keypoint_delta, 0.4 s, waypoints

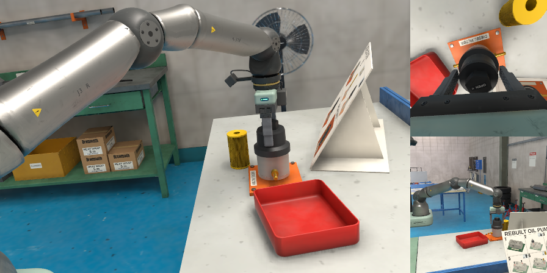R 120 340 933, 0 100 0, 26 0 97, 82. Base. Camera 1315, -4 33 94, 99 13 0

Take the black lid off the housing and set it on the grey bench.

R500500500434499556568499443 B500500500
